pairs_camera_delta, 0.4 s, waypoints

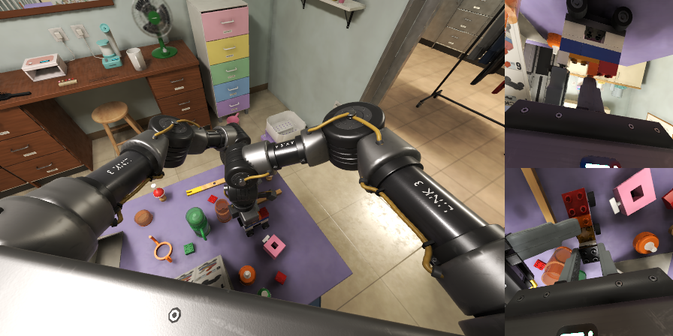R -25 173 668, 0 60 80, 44 72 -54, 31. L 11 142 684, 40 91 -12, 89 -35 27, 0. Base. Camera 751, 0 -60 -80

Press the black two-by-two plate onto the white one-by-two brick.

R: position x=+0 y=+4 z=+6 rotation rx=-0.2 ry=-0.1 rz=-0.1 grip=-31 | L: position x=+0 y=+0 z=+1 rotation rx=+0.1 ry=-0.1 rz=+0.0 | base forward=+0 left=+0 turn_left=+0.0
